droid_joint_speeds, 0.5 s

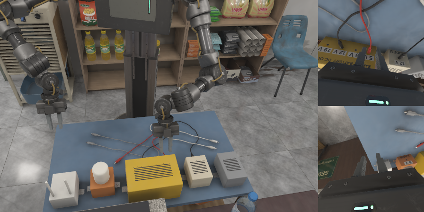R joints 83 38 -121 99 -38 -24 128, 562 -259 129, 36 12 -93, -27 96 2, 29. L joints 33 26 -45 89 -61 -70 118, 564 231 75, 44 12 -89, -28 96 0, 28. Torso joints 856. Base. Camera 1202 229 937, -73 -5 -69, -12 99 6

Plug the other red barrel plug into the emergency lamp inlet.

[-0.10, -0.28, 0.12, -0.11, -0.19, -0.15, 0.50, 0.73, 0.17, 0.19, -0.20, 0.25, -0.61, 0.31, 0.60, 0.74, 0.001, 0.000, 0.000, 0.000]
